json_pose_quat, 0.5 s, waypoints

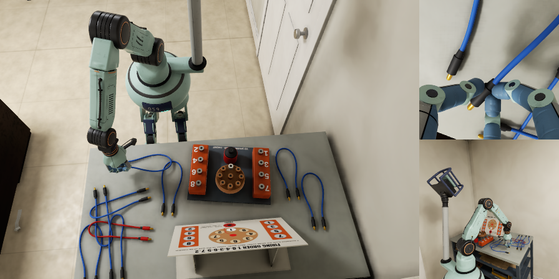R 432 -114 59, 2 2 -100, 99 11 2, 6, tips 0 -15 146, 7 8 145, -4 7 143. Base. Camera 962 231 1213, -49 2 -87, 4 100 0
{"arm": {"position": [0.432, -0.114, 0.059], "rotation": [0.000, -0.665, -0.746, -0.016], "gripper": 0.006, "thumb": [0.000, -0.015, 0.146], "index": [0.007, 0.008, 0.145], "middle": [-0.004, 0.007, 0.143]}, "base": [0.000, 0.000, 0.000]}

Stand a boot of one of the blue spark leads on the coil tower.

{"arm": {"position": [0.402, -0.114, 0.177], "rotation": [0.016, -0.661, -0.741, -0.121], "gripper": 0.040, "thumb": [0.000, 0.021, 0.119], "index": [-0.028, -0.017, 0.104], "middle": [0.028, -0.016, 0.106]}}
